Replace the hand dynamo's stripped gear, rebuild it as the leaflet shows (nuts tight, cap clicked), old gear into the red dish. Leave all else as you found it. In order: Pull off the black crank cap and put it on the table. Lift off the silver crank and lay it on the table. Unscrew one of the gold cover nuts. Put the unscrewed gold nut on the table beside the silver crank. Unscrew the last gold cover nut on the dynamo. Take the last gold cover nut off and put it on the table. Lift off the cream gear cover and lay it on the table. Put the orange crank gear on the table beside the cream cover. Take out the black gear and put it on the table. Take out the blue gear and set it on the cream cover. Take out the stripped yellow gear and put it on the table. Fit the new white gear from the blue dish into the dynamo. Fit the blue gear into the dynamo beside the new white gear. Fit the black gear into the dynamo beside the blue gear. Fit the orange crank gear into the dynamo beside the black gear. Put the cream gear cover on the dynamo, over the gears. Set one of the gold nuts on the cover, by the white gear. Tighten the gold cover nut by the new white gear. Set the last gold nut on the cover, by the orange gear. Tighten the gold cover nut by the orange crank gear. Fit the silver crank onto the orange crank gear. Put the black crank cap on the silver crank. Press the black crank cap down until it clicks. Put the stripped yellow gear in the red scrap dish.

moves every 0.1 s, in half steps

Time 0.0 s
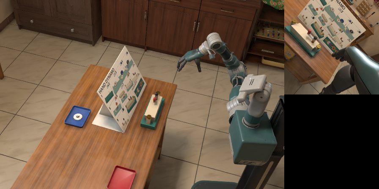C544 R586814623501600500400501502096t515488623i521606624m504606625r487607622l472604602e661825639

R501500499
R501496499
R500490497e503494500
R500482497e504484498
R500474497e504476498
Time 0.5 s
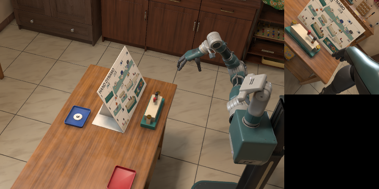C544 R586812623501600500400501502096t515488623i521606624m504606625r487607622l472604602e661823639

R503468497e504470498
R503460497e503464500
R501452499e497460500
R500444497e493454502
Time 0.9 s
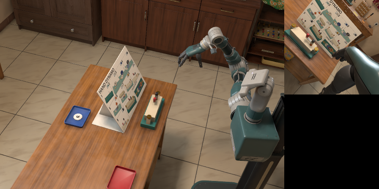C544 R586804623501600500400501502096t515488623i521606624m504606625r487607622l472604602e660816639

R500450497e500454500
R500458497e504460498
R501456499e504460498
R501454499e504458498
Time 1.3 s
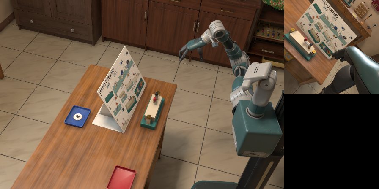C544 R586794623501600500400501502096t515488623i521606624m504606625r487607622l472604602e660806639

R500452497e503454500
R500456497e503458500
R500462497e503466500
R501466499e504470498
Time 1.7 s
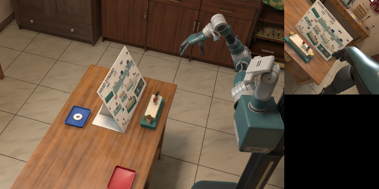C544 R586785623501600500400501502096t515488623i521606624m504606625r487607622l472604602e660797639

R501460499e504464498
R501454496e504458498
R501452496e503456500
R501458496e504462498
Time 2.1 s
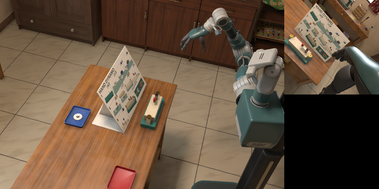C544 R586776623501600500400501502096t515488623i521606624m504606625r487607622l472604602e660788639

R501458499e504462498
R501454499e504458498
R500452497e504454498
R500454497e504456498
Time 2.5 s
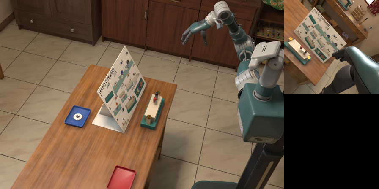C544 R586767623501600500400501502096t515488623i521606624m504606625r487607622l472604602e660779639

R500452497e503454500
R503458497e503460497
R503456497e501462499
R501454499e503458497
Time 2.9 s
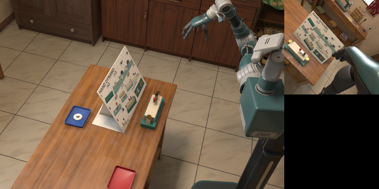C544 R586759623501600500400501502096t515488623i521606624m504606625r487607622l472604602e660770639

R500452497e504454498
R500452497e504454498
R501452496e503456500
R501456496e503462500
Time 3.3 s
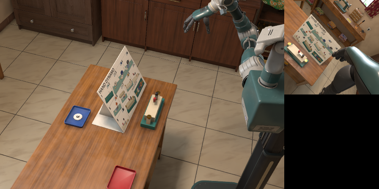C544 R586747623501600500400501502096t515488623i521606624m504606625r487607622l472604602e660760639

R500460497e503464500
R501464499e504468498
R503468497e508468497
R501472496e514470497
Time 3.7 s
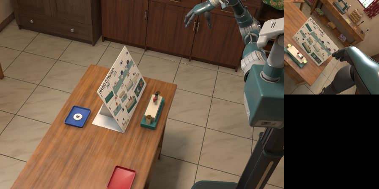C544 R586740623501600500400501502096t515488623i521606624m504606625r487607622l472604602e660752639

R501480496e513480498
R501490499e504490498
hold
hold
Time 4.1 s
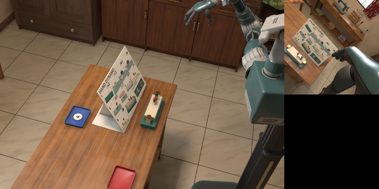C544 R586738623501600500400501502096t515488623i521606624m504606625r487607622l472604602e661749639

hold
R501496496
hold
B500500504
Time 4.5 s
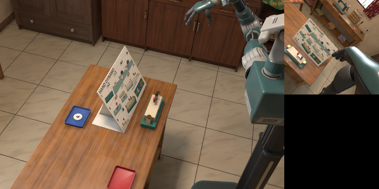C544 R586737623501600500400501502096t515488623i521606624m504606625r487607622l472604602e661749639

B501499515
B502497532
B503496548
B504495561
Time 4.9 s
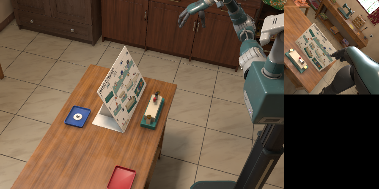C544 R575737616501600500400501492096t515488623i521606624m504606625r487607622l472604602e650749640

B505495569
B505494572
B505494571
B505495566
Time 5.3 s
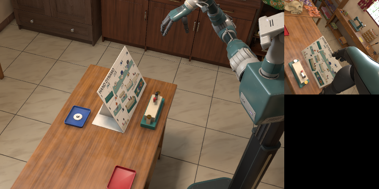C544 R556737601501600500403501474096t515488623i521606624m504606625r487607622l472604602e623749638

B504496557
B503497544
B502498529
hold
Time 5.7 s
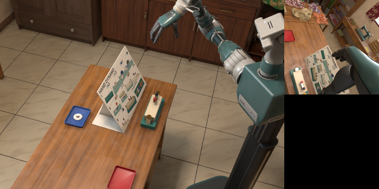C544 R543737587501600500408501461096t515488623i521606624m504606625r487607622l472604602e605749633

hold
hold
hold
hold
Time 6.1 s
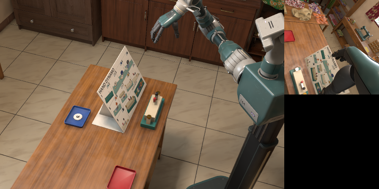C544 R544737588501600500408501461096t515488623i521606624m504606625r487607622l472604602e605749633

hold
hold
R501502499500498500500
R500504497501496499500
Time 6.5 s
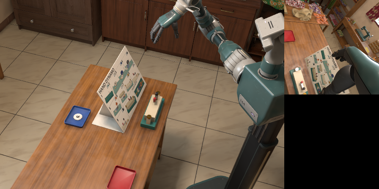C544 R543738587501600500408501460096t515488623i521606624m504606625r487607622l472604602e605749633

R498508496503492497500
R497512494506488497500
R494518495506486497500e494508497
R491522495507482495500e490510496
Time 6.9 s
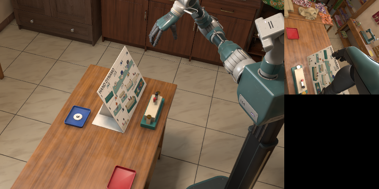C544 R542741587504600504412505452096t515488623i521606624m504606625r487607622l472604602e604749633

R490524493505478494500e490510496
R488528492507474493500e491510498
R488532492508472494500e490508496
R487536491508468494500e490506496
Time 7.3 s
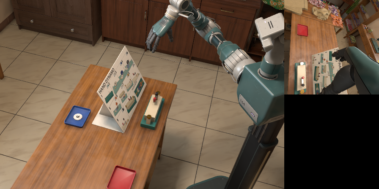C544 R539747586507599510424512437096t515488623i521606624m504606625r487607622l472604602e601750632

R485538489508466494500e490508496
R485542489508464494500e484508494
R487544488507462493500e484508494
R487548488507458493500e484508494
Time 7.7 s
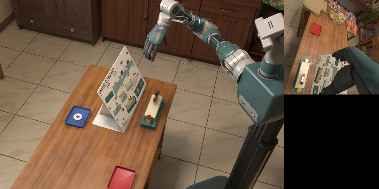C544 R536756584509598517445519419096t515488623i521606624m504606625r487607622l472604602e598752631

R485548489507456493500e486508495
R487552491507456493500e484508494
R488552489505454494500e484504494
R490554488504452496500e484502494
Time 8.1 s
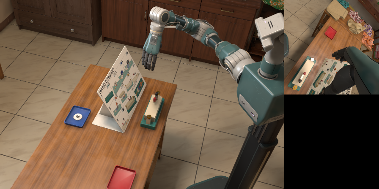C544 R532768582507597524475525406096t515488623i521606624m504606625r487607622l472604602e594752629

R490556490503452494500e484502494
R491556495503452494500e484502494
R494556495500452494500e483502492
R496558496498454496500e487504493
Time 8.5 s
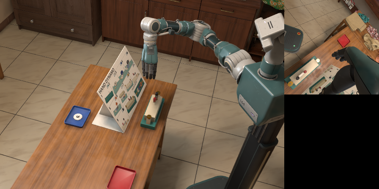C544 R530780581502597526510525404096t515488623i521606624m504606625r487607622l472604602e590752628

R497558497498454496500e487502493
R499556501497454494500e488500495
R502554504495456493500e488498495
R505554507494458495500
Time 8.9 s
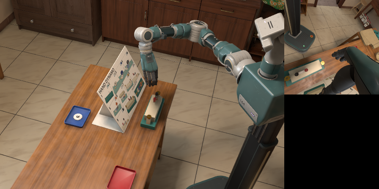C544 R529790581499597523538522410096t515488623i521606624m504606625r487607622l472604602e587751627

R506554508494460495500
R506552511494462495500e490492496
R509548514493464496500e491488498
R512544517493468496500e497488500
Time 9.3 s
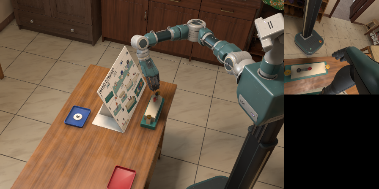C544 R530803584496599516565515425096t515488623i521606624m504606625r487607622l472604602e585749626

R513542518493470496500e496494499
R512540519493472496500e494496497
R513538518491474495500e494498497
R515534519491476495500e494498497
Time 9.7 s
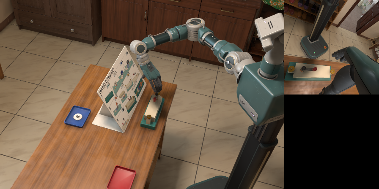C544 R532811587497600510579508439096t515488623i521606624m504606625r487607622l472604602e585748626

R515530519493478496500e500498500
R515526519494480497500e496496499
R515522516494484497500e500498500
R513520515494486497500e500500500
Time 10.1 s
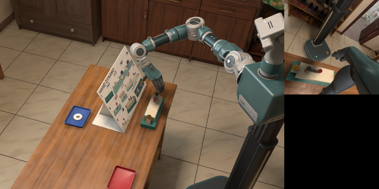C544 R534816590498600505586504449096t515488623i521606624m504606625r487607622l472604602e584747626

R512518514494488497500e500500500
R509514511494490497500e500498500
R509510508496492499500
R509506505
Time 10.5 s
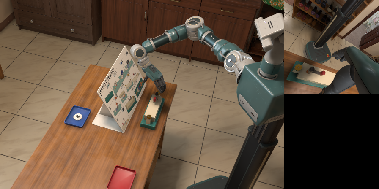C544 R536820593500600500590500456096t515488623i521606624m504606625r487607622l472604602e584746626

R507504504500498500500
R504500501500498500500
hold
R503498497
hold
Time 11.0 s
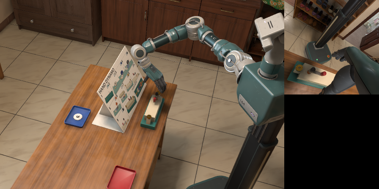C544 R536820593500600500590500457096t515488623i521606624m504606625r487607622l472604602e584746626

hold
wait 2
R507498498
hold
hold
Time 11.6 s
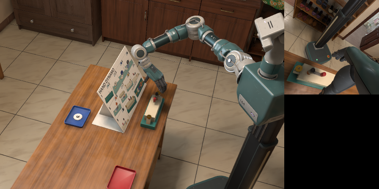C544 R537820593500600500590500457096t515488623i521606624m504606625r487607622l472604602e585745626

hold
R507518507496498502500t500503501i500497501m500497500r500497500l500498501
R515540514492496503500t500508501i500492501m500491500r500491500l500494503
R522556520490494505500t500512501i500489501m500488500r500488500l500492504
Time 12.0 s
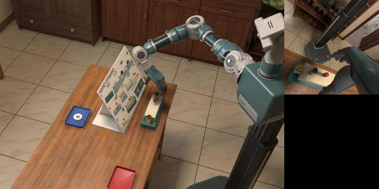C544 R538824595499600497591500458096t515491624i521602625m504603625r488603622l472602604e585745626

R523562522489494506500t500512500i500488500m500488500r500488500
R521562519489496506500t500511500i500489500m500488500r500488500l501495502
R518556516490496505500t500512500i500489500m500488500r500488500l501493503
R512542508t500514500i500489500m500488500r500488500l500488503
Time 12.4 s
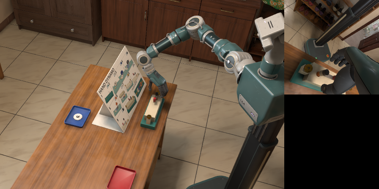C544 R542839599496599489592500461061t515508624i521585626m504585625r488585622l473592608e586746627

R506528503t500512500i500489500m500488500r500488500l500485502
R501514499t500504500i500498500m500499500r500495500l500490500
Rt501521496i500489498m500494498r500495500l500493499
Rt500501500i500496500m500496500l500499500
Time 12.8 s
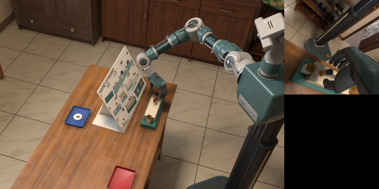C544 R542841599496599489592500461043t515520624i521577625m504579625r488577622l473579609e585748626

R504498498t500501500i500498500m500499500l500498500
Rt500505499i500495500m500497500r500494500l500494500
Rt500502500i500496500m500496500r500495500l500495500
Rt500502500i500496500r500495500l500495500
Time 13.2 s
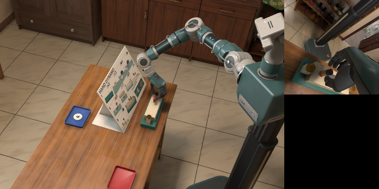C544 R542841599495599489592500461030t515526623i521570625m504572625r488570622l472573609e586748626

Rt500500501i500496500m500496500r500495500l500495500
Rt500501501i500496500m500496500r500495500l500495500
Rt500502500i500496500m500496500r500495500l500495500
Rt500503500i500496500m500496500r500495500l500495500
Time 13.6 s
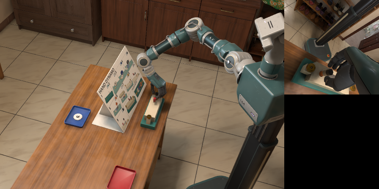C544 R542841599495599489592500461025t515527624i521565625m504567625r488564622l472567609e586748626

Rt500504500i500496500m500496500r500495500l500495500
Ri500496500m500496500r500495500l500495500
Rt500503500i500496500m500496500r500494500l500495500
Rt500504500i500496500m500496500r500494500l500495500
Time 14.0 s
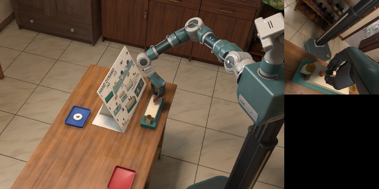C544 R542841599495599489592500461016t515531624i521560625m504563625r488557622l472561609e586748626

Ri500496500m500496500r500494500l500495500
Rt500499500i500495500m500496500r500494500l501495500
Ri500501500m500496500l501495500
Ri500501500m500496501
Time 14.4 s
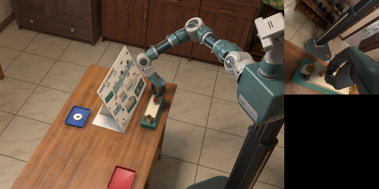C544 R542841599496599489592500461013t515530624i521559626m504558625r488551622l473554609e586748626

Rm500496500
Rm500495500l500499500
Rt500504499i500497499m500499499r500501500
Rt500508499i500495499m500499499l500501500
Rl500501500
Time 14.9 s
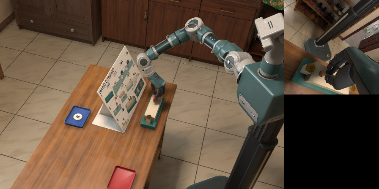C544 R542841599495599489592500461011t515532624i521558625m504556625r488551622l473553609e585748626

Rt500507499m500498499
R503496500t500507498i499495498m500497498
R503494500t501508497
R503494497508500497500
R501494496517500494500t501510497i500494498
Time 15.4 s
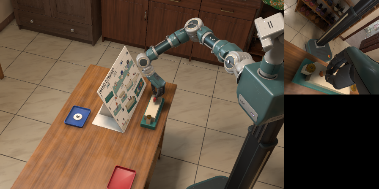C544 R542841599497600492592500461009t515533624i521558625m504556625r488551622l473554609e585748626

R500494494520500494500t501511497i500493498m501496499
R500494494518500492500t501513496i500492497
R504496496513500495500t501509497i499493497
Rt500507498i499494498m500497498
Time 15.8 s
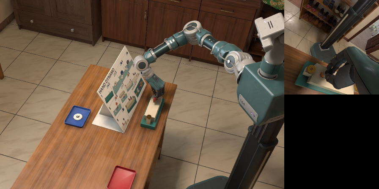C544 R542840599501600503592500462008t515534624i521558625m504556626r488551622l473554609e584752625

R503500500
hold
hold
hold
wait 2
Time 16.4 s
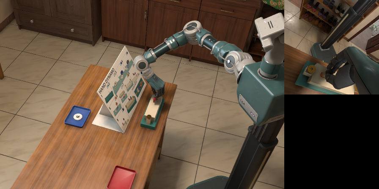C544 R542841599501600503592500462009t515533624i521558625m504555625r488551622l473554609e584752625

hold
R503478497t501506498i500495498m500498499
R504460504500506500500i500496499m500498500
R510464534500528500500t500505499m500499500
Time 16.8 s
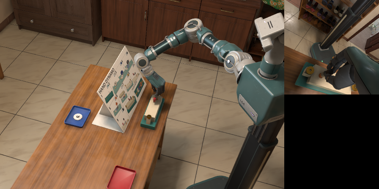C544 R542836599501600503591500458009t515533624i521558626m504556625r488552622l473554609e584749625

R518486566499550501500t500504499i500497499
R522514585500564503500
R522534591500568503500
R520550587500568503500t501505499i499496499
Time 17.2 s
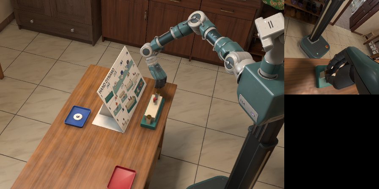C544 R546840617502600502563500422009t515533624i521558625m504556625r488552622l473554609e588739628

R519556583499564504500
R520562578499560504500t501507498i499495498m500497499r500499500l500499500
R518562574499558504500
R516554559500546503500
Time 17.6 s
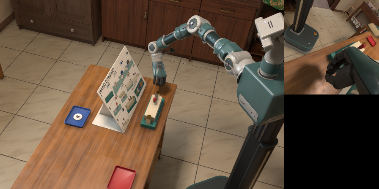C544 R550853634501600501524500403009t515533624i521558625m504555625r488551622l473553609e588745628

R512540543500536503500i500495499
R510534534499530501500
R510534534499528501500t500505499m501498500
R511540538500530503500t500504500i500496499m500499500e524582495
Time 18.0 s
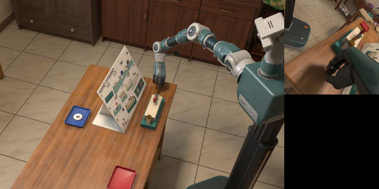C544 R551860641500600500504500400009t515533624i521558626m504555626r488551622l473553609e590755627

R511542538501530501500t500504499e526590486
R512538522500520500500
R507528504t500506499
R503512494t500505499
